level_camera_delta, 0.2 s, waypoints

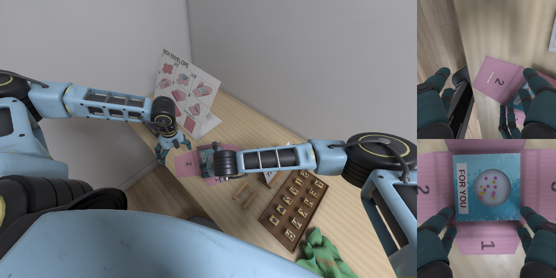R 30 568 239, -8 94 33, 98 0 22, 100, tips 18 -58 131, 19 58 131, -19 59 131, -19 -58 131. L -139 503 284, -6 100 -2, 79 6 61, 108, tips 19 62 131, 19 -62 131, -19 -62 131, -19 62 131. Base. Camera 587, 0 82 57, 100 0 0

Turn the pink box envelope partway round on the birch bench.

R495502506501514500499t500499499i500499500m500496501r500501500 L500501501499525500499t500500500i500500500m500500500r500500500 B500500500
